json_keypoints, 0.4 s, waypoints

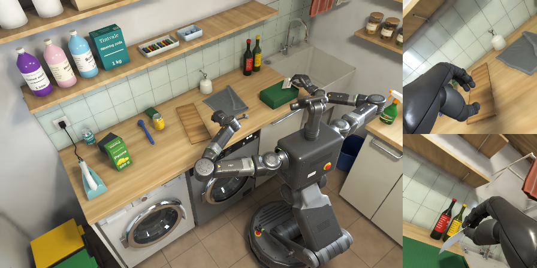R 548 -356 192, 86 16 -48, 49 -6 87, 0, tips 15 45 123, 24 52 125, 6 53 124, -10 43 56, -22 42 51. L 467 259 192, 42 0 -91, -91 0 -42, 30, tips 15 -24 124, 24 -69 125, 6 -69 125, -10 -40 66, -21 -39 60. Base. Camera -656 855 1401, 64 -27 -72, -46 -89 -8
{"right": {"points": [444.7, -374.3, 250.1, 543.3, -355.0, 183.8, 553.2, -356.1, 201.1], "thumb": [14.8, 44.5, 123.3], "index": [23.7, 52.0, 124.5], "middle": [6.1, 52.5, 124.1], "ring": [-9.9, 42.8, 55.5], "little": [-21.7, 41.7, 50.5]}, "left": {"points": [416.5, 259.0, 300.8, 444.0, 258.7, 181.4, 489.5, 258.8, 202.3], "thumb": [14.9, -24.1, 124.0], "index": [23.6, -69.2, 125.1], "middle": [6.5, -69.3, 125.2], "ring": [-9.8, -40.4, 66.1], "little": [-21.4, -39.3, 59.6]}, "base": [0.0, 0.0, 0.000]}

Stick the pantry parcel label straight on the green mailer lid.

{"right": {"points": [468.6, -363.1, 242.4, 570.6, -341.2, 182.3, 579.5, -351.2, 197.1], "thumb": [16.8, 54.3, 119.1], "index": [22.0, 45.6, 121.8], "middle": [5.8, 48.3, 122.0], "ring": [-10.3, 42.6, 55.7], "little": [-21.4, 41.7, 50.5]}, "left": {"points": [416.7, 259.0, 300.7, 444.1, 258.8, 181.2, 489.7, 258.8, 202.2], "thumb": [15.2, -24.9, 124.3], "index": [23.7, -69.0, 125.2], "middle": [6.5, -69.5, 125.0], "ring": [-10.1, -40.4, 66.3], "little": [-20.8, -39.0, 59.9]}}
